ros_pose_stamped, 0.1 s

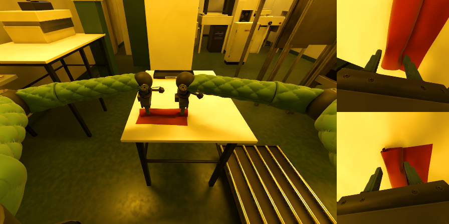R 751 57 57, 26 4 -97, -95 -18 -26, 54. L 716 252 57, 26 5 -96, -95 -18 -26, 54. Base. Camera 146 19 534, 75 15 -64, 19 -98 0
right_pose: {position: {x: 0.7507, y: 0.0570, z: 0.0575}, orientation: {x: -0.764, y: 0.631, z: -0.087, w: 0.099}}
right_gripper: {position: 0.0537}
left_pose: {position: {x: 0.7155, y: 0.2517, z: 0.0574}, orientation: {x: -0.763, y: 0.633, z: -0.084, w: 0.103}}
left_gripper: {position: 0.0536}
base: {forward: 0.0000, left: 0.0000, turn_left: 0.000}

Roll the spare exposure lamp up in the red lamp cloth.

right_pose: {position: {x: 0.7600, y: 0.0588, z: 0.0505}, orientation: {x: -0.770, y: 0.637, z: -0.013, w: 0.015}}
left_pose: {position: {x: 0.7245, y: 0.2524, z: 0.0505}, orientation: {x: -0.770, y: 0.638, z: -0.012, w: 0.015}}
base: {forward: -0.0001, left: -0.0001, turn_left: 0.000}
